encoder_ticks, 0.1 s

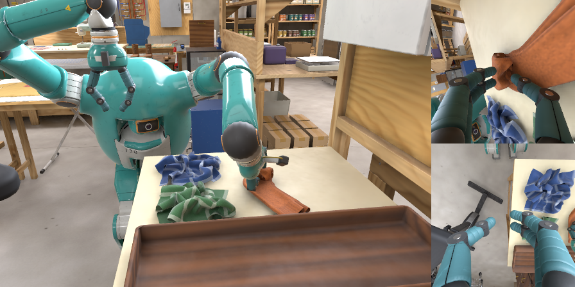R joints 156 53 -78 94 125 -103 -11, 438 -36 1011, 0 0 -100, 0 100 0, 24, tips 0 -22 145, 12 20 146, -12 20 146. L joints 145 40 -147 49 -41 115 -18, 543 310 841, -65 37 -66, 58 -32 -75, 24, tips 0 22 145, 12 -19 146, -12 -19 147. Torso joints 269. Base. Camera 1220 83 1219, -91 16 -39, 18 98 -1
3820,2651,1160,3119,3465,880,1928,24,0,-22,145,12,20,146,-12,20,146,3698,2506,374,2608,1579,3355,1846,24,0,22,145,12,-19,146,-12,-19,147,269,0,0,2048

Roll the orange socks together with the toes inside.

3820,2651,1160,3119,3465,880,1928,25,0,-22,145,12,20,146,-12,20,146,3698,2506,374,2607,1579,3355,1845,28,0,24,145,12,-23,146,-12,-22,147,269,0,0,2048
